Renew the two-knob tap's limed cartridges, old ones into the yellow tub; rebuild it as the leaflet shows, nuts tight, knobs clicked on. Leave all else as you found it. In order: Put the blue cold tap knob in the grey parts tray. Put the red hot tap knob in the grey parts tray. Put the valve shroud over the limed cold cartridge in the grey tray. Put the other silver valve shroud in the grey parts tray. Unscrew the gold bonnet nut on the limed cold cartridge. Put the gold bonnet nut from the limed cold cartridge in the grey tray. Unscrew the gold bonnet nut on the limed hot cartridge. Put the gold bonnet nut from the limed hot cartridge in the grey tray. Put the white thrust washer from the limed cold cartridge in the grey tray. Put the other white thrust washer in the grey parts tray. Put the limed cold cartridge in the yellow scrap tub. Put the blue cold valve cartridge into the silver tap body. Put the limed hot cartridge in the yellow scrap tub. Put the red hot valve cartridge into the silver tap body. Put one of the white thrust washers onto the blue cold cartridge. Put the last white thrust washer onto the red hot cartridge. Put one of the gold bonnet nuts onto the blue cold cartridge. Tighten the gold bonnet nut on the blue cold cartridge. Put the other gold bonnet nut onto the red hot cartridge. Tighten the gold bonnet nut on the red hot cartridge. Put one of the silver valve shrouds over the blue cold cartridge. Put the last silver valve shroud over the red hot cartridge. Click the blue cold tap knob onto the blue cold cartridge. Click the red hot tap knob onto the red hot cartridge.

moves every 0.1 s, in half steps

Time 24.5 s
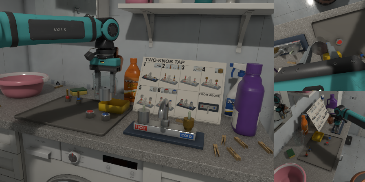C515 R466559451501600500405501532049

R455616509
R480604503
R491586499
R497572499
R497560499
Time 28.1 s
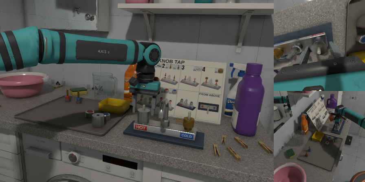C515 R507577446500600500405500532065

hold
R497496499500500500475
hold
hold
R497498499
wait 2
R497480499
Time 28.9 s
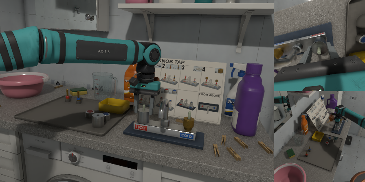C515 R507576446500600500405500532049

R497452499
R497414499
R497382499
R473382503
R434408512
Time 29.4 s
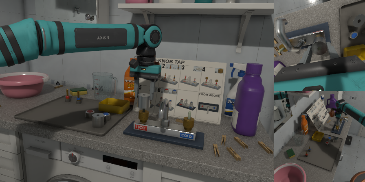C515 R505559446500600500405500532049

R391448520
R363482526
R351504527
R347516529
R345522527
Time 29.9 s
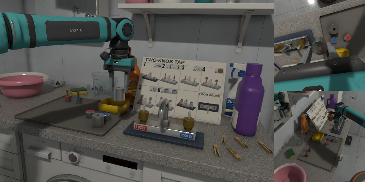C515 R481556451501600500405501532049

R345524527
R346528527
R349536528
R365550525
R389570521
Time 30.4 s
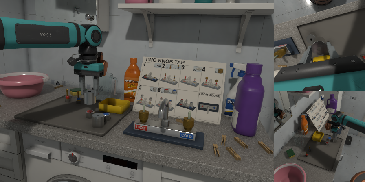C515 R449564458501600500405501532049

R422584514
R458588506
R482580502
R496572499
R497560499
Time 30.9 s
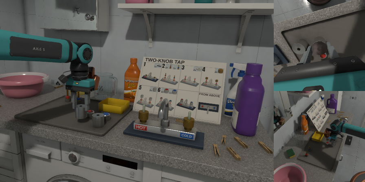C515 R441581459500600500405500532049

R499548498
R499532498
hold
hold
hold
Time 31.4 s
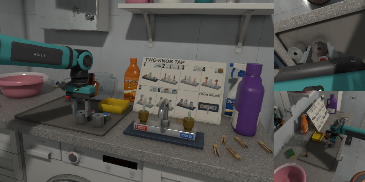C515 R441587459500600500405500532049

R499500498500500500512
hold
R499498498
hold
R497492499
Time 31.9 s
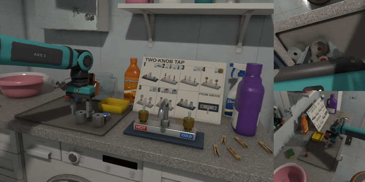C515 R441587459500600500405500532061

R497474499
R504450499500506500500
R531418492500538500500
R566400482500574500500
R605402471500604500500
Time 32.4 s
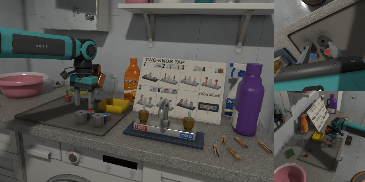C515 R445576458500600500412500547061

R632416463500616500500
R650432460500620500500
R657442459499622499500
R659446457498622499500
R659446457498622499500
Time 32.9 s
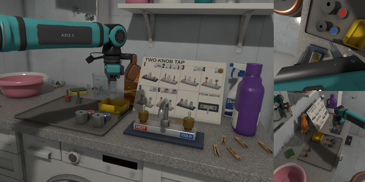C515 R474562451499600500476499597061

R659446457499622498500
R660446457498622498500
R661448458498622498500
R659448458500622500500
R659448458500622500500
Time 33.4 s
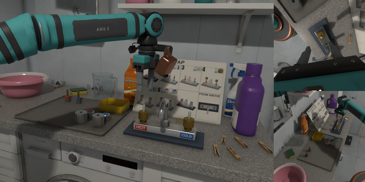C515 R507551443500600500558500582061

R659448458499622498500
R661456457499620499500
R658472459498620499500
R640520462500622500500
R612570469500616500500
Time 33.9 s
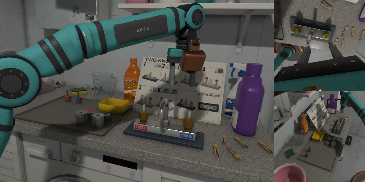C515 R541546434500600501600500501061

R572614479500584500500
R537630489
R511624496
R499606498499504498500
R498582499
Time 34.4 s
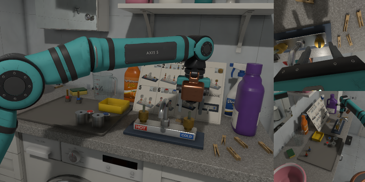C515 R549570432500600500596500473061

R498560499
R498536501
hold
R498504499
hold
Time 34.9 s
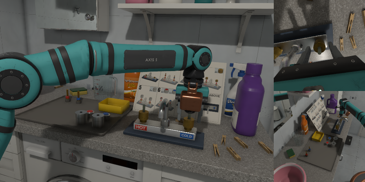C515 R549577432500600500596500473061

hold
hold
R498496499500500500469
hold
hold
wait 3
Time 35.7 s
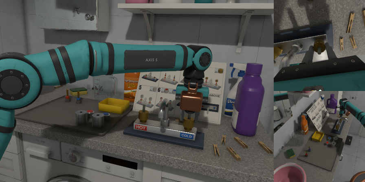C515 R549577432500600500596500473039

hold
hold
R498496499500476500500
R498496499500432500500
R498496499500392500500
R498496498500368500500
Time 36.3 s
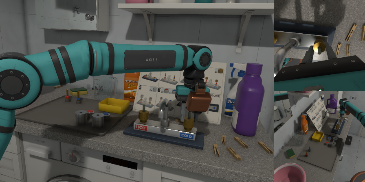C515 R549577432500600500599500511039

R498496500500360500500
R498496500500358500500
R498496499500358500500
R498496499498358499500
R499496499499358499500
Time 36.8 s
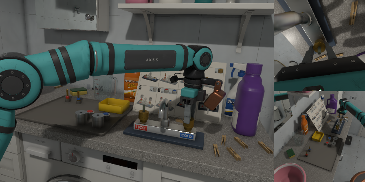C515 R549577432500600500545500589039

R497496499499356498500
R497496499500356500500
R498496498500356500500
R498496500500358500500
R498496500500358500500
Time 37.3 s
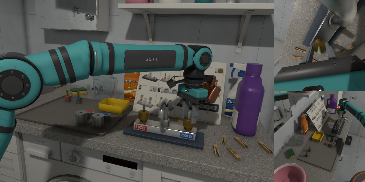C515 R549577432500600500448500585039

R498496499500358500500
R498496499500358500500
R499496499500358500500
R497496499500356500500
R497496499500356500500
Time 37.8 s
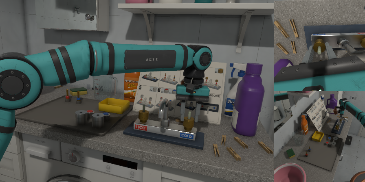C515 R549577432500600500400500502039

R498496500500356500500
R498496500500382500500
R498496499500424500500
hold
hold
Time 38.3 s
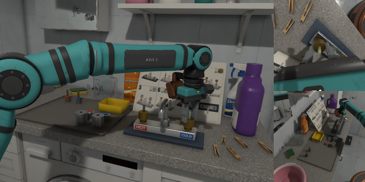C515 R549577432500600500418500442039

hold
hold
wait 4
R498496499500546500510
R497496500500590500508
R497496501500628500500
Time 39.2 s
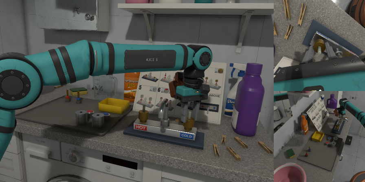C515 R549577432500600500406500466039

R498496499500640500500
R498496500500644500500
R498496500500644500500
R498496498502644500500
R497496499502642499500
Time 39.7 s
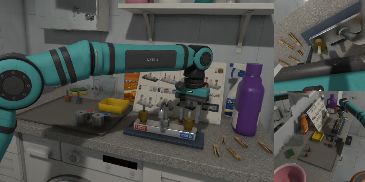C515 R549577432500600500421500562047

R496496498502642499500
R497498500500642500500
R497498501498642499500
R498498499498642499500
R496496499500642500500
